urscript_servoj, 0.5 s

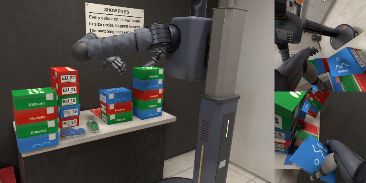R joints 73 41 -79 77 97 -59 -37, 610 -168 220, -2 -5 -100, 39 92 -5, 96, tips 15 -14 122, 21 110 122, 4 108 124, -12 108 120, -28 100 105. L joints 67 53 -61 93 121 -99 -134, 469 208 315, 22 -50 -84, 96 26 10, 96, tips 15 25 116, 22 -119 117, 4 -119 117, -13 -120 114, -28 -116 93. Torso joints 654. Base. Camera -664 855 508, 78 -57 -23, -58 -81 4
servoj([1.2719, 0.7075, -1.3711, 1.3462, 1.6946, -1.0260, -0.6498]) # right
rq_move(0) # right
set_thumb([0.015, -0.014, 0.122]) # right
set_index([0.021, 0.110, 0.122]) # right
set_middle([0.004, 0.108, 0.124]) # right
set_ring([-0.012, 0.108, 0.120]) # right
set_little([-0.028, 0.100, 0.105]) # right
servoj([1.1769, 0.9323, -1.0643, 1.6280, 2.1117, -1.7207, -2.3435]) # left
rq_move(0) # left
set_thumb([0.015, 0.025, 0.116]) # left
set_index([0.022, -0.119, 0.117]) # left
set_middle([0.004, -0.119, 0.117]) # left
set_ring([-0.013, -0.120, 0.114]) # left
set_little([-0.028, -0.116, 0.093]) # left
set_torso([0.654])
set_base([0.000, 0.000, 0.0000])

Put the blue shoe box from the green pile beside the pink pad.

servoj([1.1266, 0.4624, -1.3619, 0.9534, 1.8123, -1.0723, -1.2208]) # right
rq_move(7) # right
set_thumb([0.014, 0.000, 0.125]) # right
set_index([0.021, 0.102, 0.125]) # right
set_middle([0.004, 0.100, 0.125]) # right
set_ring([-0.012, 0.105, 0.121]) # right
set_little([-0.028, 0.101, 0.105]) # right
servoj([1.1739, 0.9338, -1.0649, 1.6300, 2.1107, -1.7181, -2.3455]) # left
set_index([0.021, -0.118, 0.116]) # left
set_middle([0.004, -0.119, 0.118]) # left
set_torso([0.655])
set_base([0.000, 0.000, 0.0001])
